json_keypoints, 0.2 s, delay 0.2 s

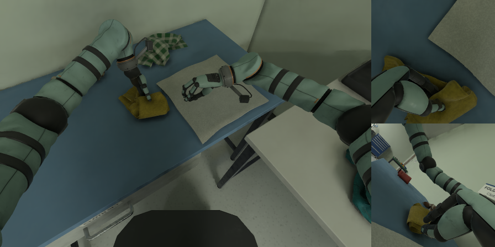R 518 -10 866, -11 60 -79, -13 78 61, 3, tips 13 31 104, 17 46 106, 3 48 105. L 540 125 834, -75 -48 -45, -38 -25 89, 5, tips 12 -30 105, 18 -47 106, 4 -48 104. Base. Head 0 48. Camera 171 0 1292, 51 0 -86, 0 -100 0
{"right": {"points": [530.8, -82.8, 961.0, 519.2, -19.5, 859.0, 516.1, -1.2, 873.4], "thumb": [12.9, 30.7, 104.3], "index": [17.5, 45.6, 106.4], "middle": [3.0, 48.0, 105.5]}, "left": {"points": [629.8, 183.2, 888.6, 535.2, 122.2, 845.1, 544.5, 128.3, 823.2], "thumb": [12.2, -30.1, 105.4], "index": [18.1, -46.7, 105.9], "middle": [3.8, -47.8, 103.6]}, "base": [0.0, 0.0, 0.000], "head": [0.000, 0.839]}

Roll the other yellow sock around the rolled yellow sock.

{"right": {"points": [530.6, -82.9, 961.1, 519.0, -19.7, 859.0, 516.0, -1.2, 873.5], "thumb": [13.1, 30.8, 104.4], "index": [17.5, 49.6, 106.3], "middle": [2.1, 47.7, 105.7]}, "left": {"points": [628.8, 186.5, 888.2, 535.5, 124.9, 843.4, 543.1, 129.8, 825.5], "thumb": [18.8, -71.4, 79.4], "index": [15.3, -19.2, 89.6], "middle": [3.5, -38.3, 98.9]}, "base": [0.0, -0.1, 0.000]}
